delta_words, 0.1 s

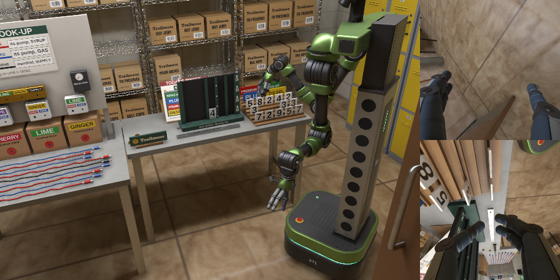R 267 821 2006, -42 89 -16, 31 -2 -95, 17, tips 0 -18 146, 12 17 147, -12 17 147. L 252 1067 1221, -38 81 -45, 52 59 62, 126, tips 0 75 145, 12 -74 147, -12 -74 147. Base. Camera 1760, -3 49 87, 100 6 0

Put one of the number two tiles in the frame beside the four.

R right 50 down 63 away 4 tipnear 1 tipright 1 open 1t500500500i500500500m500500500 L right 0 B500500500
